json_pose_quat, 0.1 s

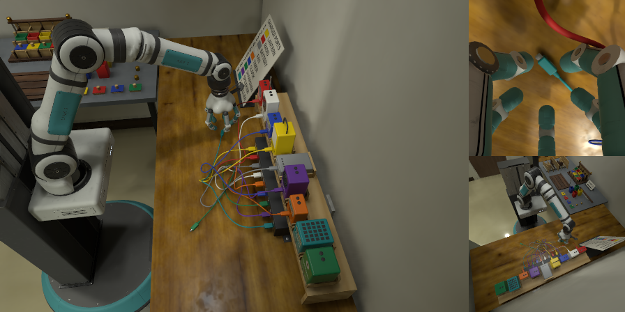R 577 207 60, 3 0 -100, -35 -94 -1, 52, tips 0 -34 147, 32 -10 147, 20 27 147, -20 28 147, -32 -10 147. Base. Camera 509 -632 906, 9 62 -78, 99 -13 1
{"arm": {"position": [0.577, 0.207, 0.060], "rotation": [0.004, -0.984, 0.178, -0.012], "gripper": 0.052, "thumb": [0.000, -0.034, 0.147], "index": [0.032, -0.010, 0.147], "middle": [0.020, 0.027, 0.147], "ring": [-0.020, 0.028, 0.147], "little": [-0.032, -0.010, 0.147]}, "base": [0.000, 0.000, 0.000]}

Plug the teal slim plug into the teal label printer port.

{"arm": {"position": [0.575, 0.203, 0.053], "rotation": [-0.005, -0.988, 0.156, -0.013], "gripper": 0.049, "thumb": [0.000, -0.032, 0.147], "index": [0.030, -0.009, 0.147], "middle": [0.019, 0.025, 0.147], "ring": [-0.019, 0.027, 0.147], "little": [-0.030, -0.009, 0.147]}}
